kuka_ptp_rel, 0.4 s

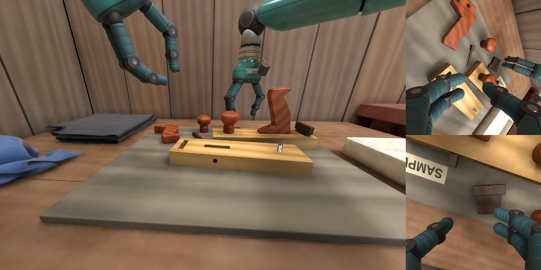R joints 110 53 -75 72 94 -89 -59, 618 -180 73, 0 0 -100, -22 98 0, 54, tips 0 -36 145, 12 35 146, -12 35 146. L joints 110 68 -63 127 -98 67 39, 476 34 179, 36 -44 -82, 52 -63 57, 23, tips 0 21 146, 12 -19 147, -12 -19 147. Torso joints 390. Base. Head -5 20. Camera 189 -9 155, 94 -9 -34, -10 -100 0

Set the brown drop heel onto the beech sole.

R: PTP_REL {A1 0.16, A2 -1.03, A3 0.27, A4 2.31, A5 -0.26, A6 -0.09, A7 3.35}
R: GRIP(54.5)
L: PTP_REL {A1 -0.19, A2 0.76, A3 0.30, A4 0.28, A5 0.48, A6 -0.08, A7 -0.49}
L: GRIP(23.0)
